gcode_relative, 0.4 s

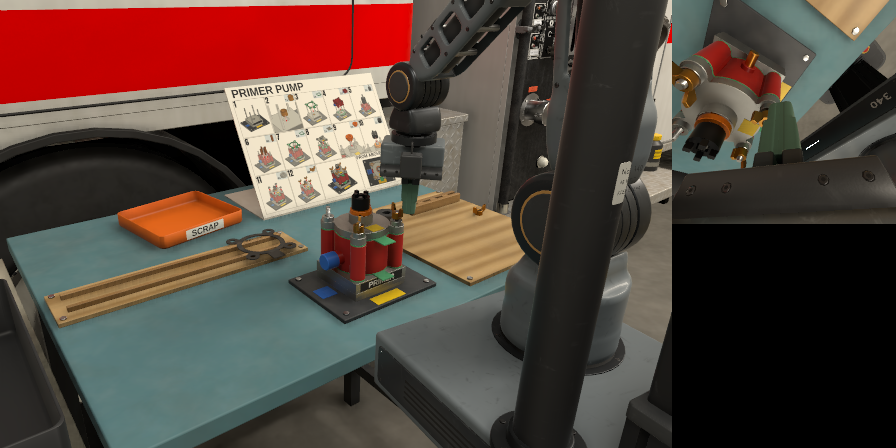R 355 18 144, 1 0 -100, -65 -76 0, 0. Base. Camera -316 538 466, 80 -46 -39, -49 -87 1

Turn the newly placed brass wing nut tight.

G91 G1 X-2.4 Y36.1 Z-0.1
